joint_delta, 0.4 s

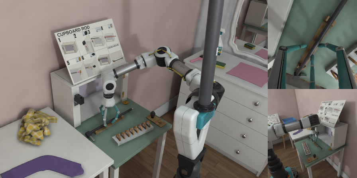R joints 104 22 -118 80 -78 67 59, 592 -39 23, 0 0 -100, -100 9 0, 48, tips 0 -32 201, 26 15 199, -26 15 200. Torso joints 265. Base. Camera -282 939 1133, 49 -68 -54, -79 -61 7

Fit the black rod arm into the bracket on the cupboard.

R500500500500500500500493t500511500i500500500m500500500 B500500500
